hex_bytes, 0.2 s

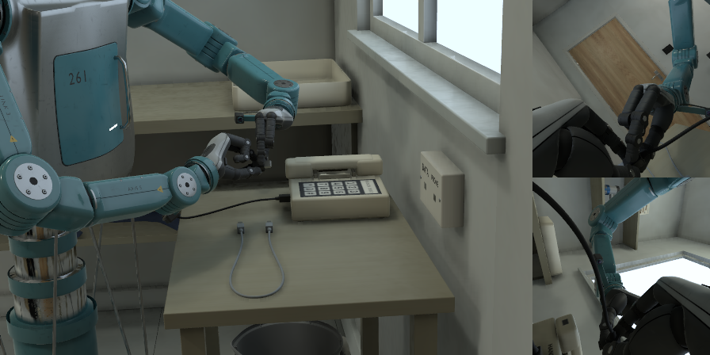R -40 403 1514, 74 41 53, -6 -75 66, 1, tips 15 36 125, 16 60 125, 7 44 71. L -25 400 1524, -14 75 -64, 2 65 76, 1, tips 16 -36 124, 16 -60 126, 7 -44 65. Base. Camera 511, -1 27 96, 100 4 0

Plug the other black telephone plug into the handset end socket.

7FF8117FB800800800FFB8008008008008008008008017F08037F47F1800800800FFF7FB83E8107F77B9819800800800800800800
